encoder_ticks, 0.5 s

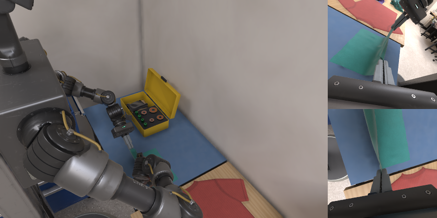R joints 45 32 -93 109 -45 -53 48, 385 -125 98, 29 21 -93, 95 0 30, 2. L joints 19 35 -49 87 -50 6 27, 389 105 109, 2 -84 -54, -97 -14 19, 1. Torso joints 931. Base. Camera 88 -672 1072, 41 64 -65, 85 -52 3
2563,2417,988,3290,1536,1442,2590,2,2265,2446,1492,3036,1474,2111,2352,1,931,0,0,2048

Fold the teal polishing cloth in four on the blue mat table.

2577,2400,1005,3220,1519,1516,2579,0,2303,2408,1505,2971,1421,2075,2519,0,931,0,0,2048
